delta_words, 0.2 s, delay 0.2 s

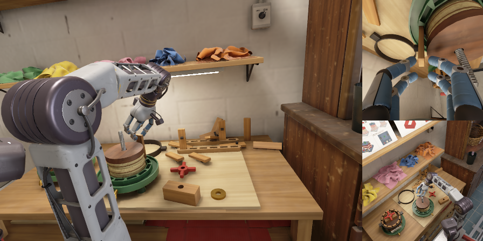R -205 277 769, -46 83 32, -58 -1 -81, 22, tips 19 -19 147, 18 19 146, -18 19 147, -18 -18 146. Base. Camera 458, -3 31 95, 99 11 0

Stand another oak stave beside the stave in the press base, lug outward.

R up 20 tipaway 0 close 1t500500500i500501500m500500500r500500500
